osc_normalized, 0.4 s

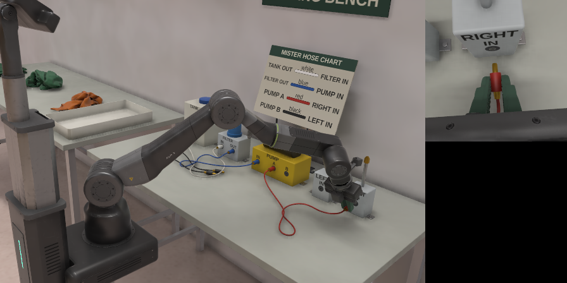R 698 -467 54, 51 0 -86, 1 -100 0, 14. Base. Camera -522 -1098 774, 64 68 -36, 74 -67 3

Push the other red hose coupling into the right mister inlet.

[0.051, -0.001, 0.000, 0.000, 0.000, 0.000, 0.99, 0.000, 0.000, 0.000]
